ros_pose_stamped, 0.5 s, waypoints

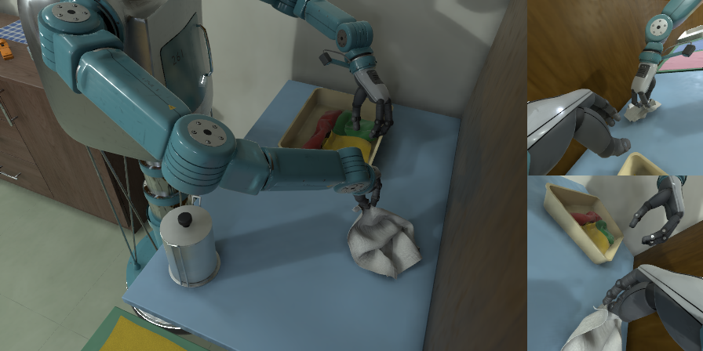R 583 -122 895, 22 0 -98, 26 96 6, 0, tips 12 46 122, 26 47 123, 3 54 125. L 553 35 985, -3 -33 -94, -78 59 -18, 36, tips 15 -21 124, 21 -72 126, 4 -73 126. Base. Camera 519 -775 1582, -19 69 -70, 97 26 0
right_pose: {position: {x: 0.5829, y: -0.1217, z: 0.8946}, orientation: {x: 0.135, y: 0.985, z: 0.016, w: 0.110}}
right_gripper: {position: 0.0000}
right_thumb: {thumb_x: 0.0118, thumb_y: 0.0456, thumb_z: 0.1218}
right_index: {index_x: 0.0257, index_y: 0.0466, index_z: 0.1231}
right_middle: {middle_x: 0.0027, middle_y: 0.0545, middle_z: 0.1252}
left_pose: {position: {x: 0.5529, y: 0.0346, z: 0.9854}, orientation: {x: 0.427, y: -0.888, z: 0.144, w: 0.087}}
left_gripper: {position: 0.0360}
left_thumb: {thumb_x: 0.0151, thumb_y: -0.0214, thumb_z: 0.1244}
left_index: {index_x: 0.0213, index_y: -0.0722, index_z: 0.1256}
left_middle: {middle_x: 0.0037, middle_y: -0.0726, middle_z: 0.1257}
base: {forward: 0.0000, left: 0.0000, turn_left: 0.000}

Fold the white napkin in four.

right_pose: {position: {x: 0.5765, y: -0.1347, z: 0.9804}, orientation: {x: 0.267, y: 0.960, z: 0.062, w: 0.047}}
right_thumb: {thumb_x: 0.0187, thumb_y: 0.0657, thumb_z: 0.1120}
right_index: {index_x: 0.0201, index_y: 0.0372, index_z: 0.1182}
right_middle: {middle_x: 0.0043, middle_y: 0.0437, middle_z: 0.1202}
left_pose: {position: {x: 0.5437, y: 0.0342, z: 0.9942}, orientation: {x: 0.466, y: -0.837, z: 0.202, w: 0.203}}
left_gripper: {position: 0.0358}
left_thumb: {thumb_x: 0.0151, thumb_y: -0.0219, thumb_z: 0.1244}
left_index: {index_x: 0.0212, index_y: -0.0723, index_z: 0.1256}
left_middle: {middle_x: 0.0037, middle_y: -0.0727, middle_z: 0.1257}
